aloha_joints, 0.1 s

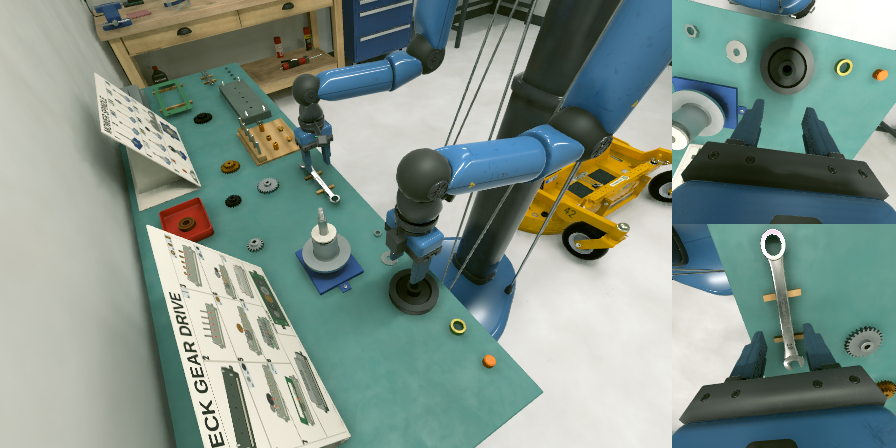R joints 11 -1 93 0 -92 79, 421 -279 77, 0 0 -100, 100 1 0, 50. L joints -5 4 100 1 -103 6, 456 179 144, 0 -1 -100, 0 100 -1, 53. Torso joints 845. Base. Camera 720 439 673, -28 -60 -75, -87 49 -7
[-0.093, 0.062, 1.744, 0.009, -1.801, 0.100, 0.56, 0.183, -0.023, 1.631, 0.000, -1.612, 1.379, 0.53, 0.845, 0.000, 0.000, 0.000]

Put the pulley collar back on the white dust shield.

[0.025, -0.016, 1.715, -0.001, -1.697, 0.093, 0.56, 0.183, -0.023, 1.631, -0.001, -1.612, 1.380, 0.53, 0.845, 0.000, 0.000, 0.000]
